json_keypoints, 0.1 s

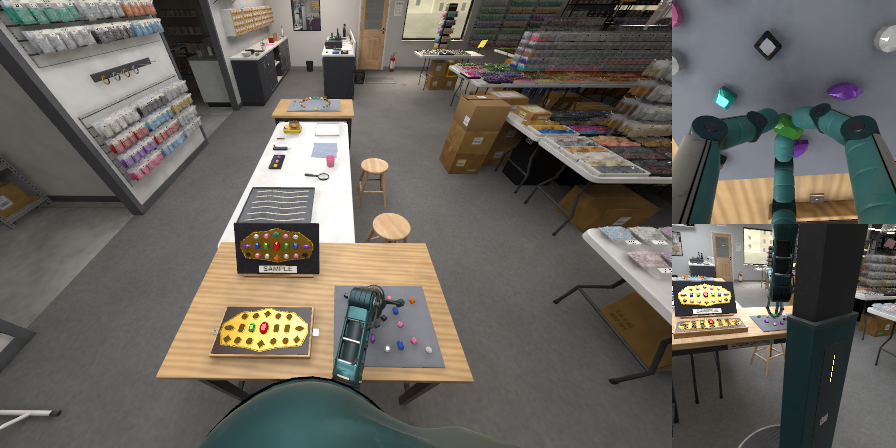R 380 -242 42, 0 0 -100, -57 82 0, 16, tips 0 -15 151, 15 9 151, -15 9 152. Base. Head -19 45. Camera 107 -28 833, 67 -23 -71, -33 -94 0
{"arm": {"points": [380.2, -241.7, 162.1, 390.4, -257.0, 42.1, 369.8, -227.5, 42.0], "thumb": [0.0, -14.5, 151.5], "index": [14.9, 8.6, 151.4], "middle": [-14.8, 8.5, 151.6]}, "base": [0.0, 0.0, 0.000], "head": [-0.339, 0.786]}

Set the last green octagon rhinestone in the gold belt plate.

{"arm": {"points": [392.6, -188.8, 188.0, 399.8, -196.4, 68.0, 385.8, -180.2, 68.0], "thumb": [0.0, -6.2, 147.4], "index": [4.0, 2.2, 145.5], "middle": [-3.1, 2.0, 145.4]}}
